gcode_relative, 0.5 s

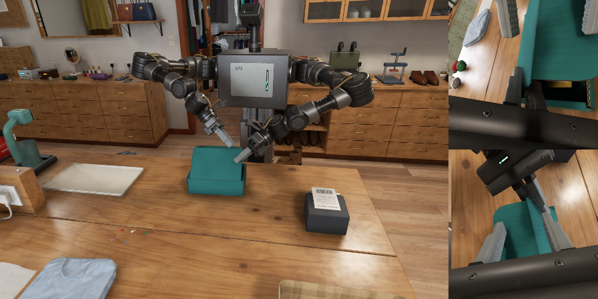R 546 -7 163, 21 70 -68, 92 9 38, 54. L 596 33 118, 60 -64 -48, -66 -6 -75, 7. Base. Camera 1479 243 638, -85 -25 -46, -27 96 -3

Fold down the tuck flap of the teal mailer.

T1 G91 G1 X16.3 Y1.9 Z-30.0 A0.2 B-2.2 C0.1 S54.0
T2 G91 G1 X-7.5 Y-1.1 Z-11.7 A0.6 B-5.2 C-0.2 S6.1
